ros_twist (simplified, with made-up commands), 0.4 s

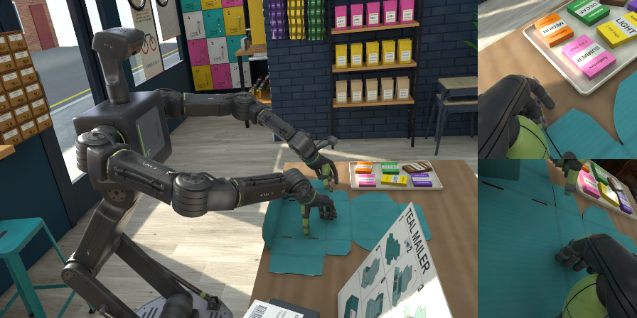R 605 -38 836, 1 1 -100, 51 86 2, 85, tips 11 -5 124, 21 95 126, 4 96 125, -12 96 122, -28 95 107. L 666 173 849, 32 -24 -92, -29 -95 15, 39, tips 15 -9 117, 15 -82 113, 6 -44 75, -10 -40 66, -21 -39 60. Base. Camera 662 -1068 1523, -24 89 -40, 97 21 -12

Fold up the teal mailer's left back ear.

right_twist: {linear: {x: 0.000, y: 0.000, z: 0.000}, angular: {x: 0.00, y: 0.00, z: 0.00}}
right_gripper: {position: 0.070}
right_thumb: {thumb_x: 0.000, thumb_y: 0.000, thumb_z: 0.000}
right_index: {index_x: 0.000, index_y: 0.000, index_z: 0.000}
right_middle: {middle_x: 0.000, middle_y: 0.000, middle_z: 0.000}
right_ring: {ring_x: 0.000, ring_y: 0.000, ring_z: 0.000}
right_little: {little_x: 0.000, little_y: 0.000, little_z: 0.000}
left_twist: {linear: {x: 0.000, y: 0.002, z: -0.023}, angular: {x: 0.00, y: 0.00, z: 0.00}}
left_gripper: {position: 0.028}
left_thumb: {thumb_x: 0.003, thumb_y: -0.021, thumb_z: -0.025}
left_index: {index_x: 0.003, index_y: 0.014, index_z: -0.010}
left_middle: {middle_x: 0.000, middle_y: 0.000, middle_z: 0.000}
left_ring: {ring_x: 0.000, ring_y: 0.000, ring_z: 0.000}
left_little: {little_x: 0.000, little_y: 0.000, little_z: 0.000}
cmd_vel: {linear: {x: 0.000, y: 0.000}, angular: {z: 0.000}}
